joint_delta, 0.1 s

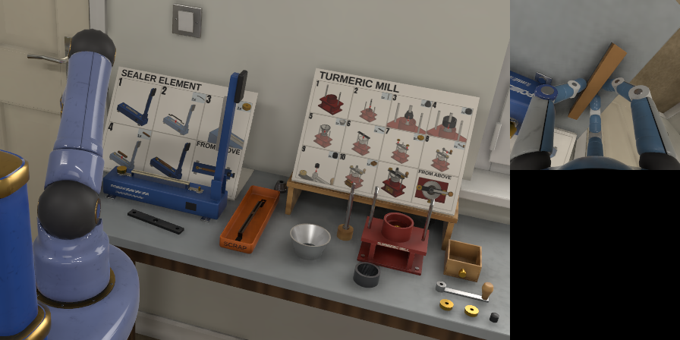R joints -19 46 17 94 -19 42 -47, 491 262 18, 1 0 -100, -4 100 0, 25, tips 0 -24 147, 18 10 147, -14 9 147. Torso joints 494. Base. Camera -833 -613 947, 84 25 -47, 33 -94 9

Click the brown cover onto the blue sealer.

R500500500500500500500482t500510496i488493494m508495494 B500500500
